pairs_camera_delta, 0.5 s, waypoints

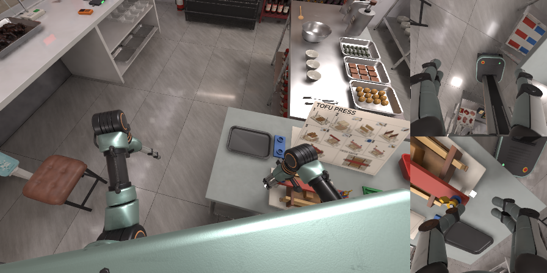R 295 187 751, 0 53 85, -92 34 -21, 47, tips 0 -33 146, 12 31 146, -12 31 147. L -259 89 690, 0 53 85, 99 -14 9, 126, tips 0 75 145, 12 -74 147, -12 -74 147. Base. Camera 1689, 0 -53 -85

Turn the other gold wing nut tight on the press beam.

R: position x=+44 y=+5 z=-1 rotation rx=+0.1 ry=-10.1 rz=-16.0 grip=-1 thumb thumb_x=+0 thumb_y=+1 thumb_z=+0 index index_x=+0 index_y=+0 index_z=+0 middle middle_x=+0 middle_y=+0 middle_z=+0 | L: position x=+1 y=-1 z=+1 rotation rx=-0.1 ry=+0.1 rz=+0.0 | base forward=+0 left=+0 turn_left=+0.0
